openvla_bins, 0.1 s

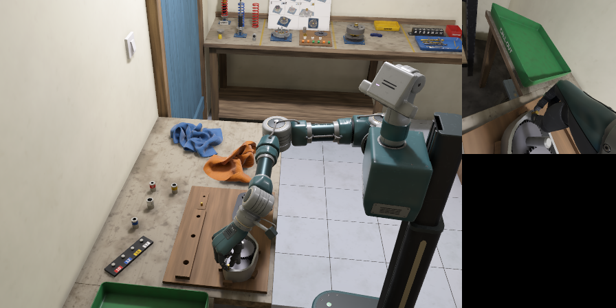R -10 329 1341, -1 81 58, -87 28 -40, 0, tips 15 36 125, 16 54 125, 6 44 66, -10 42 59, -22 41 54. Base. Camera 1128, -1 -81 -58

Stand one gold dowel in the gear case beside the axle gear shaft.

128 129 128 128 128 128 0 127 126 129 128 131 129 128 128 128 128 128 128 128 128 128 128 128 128
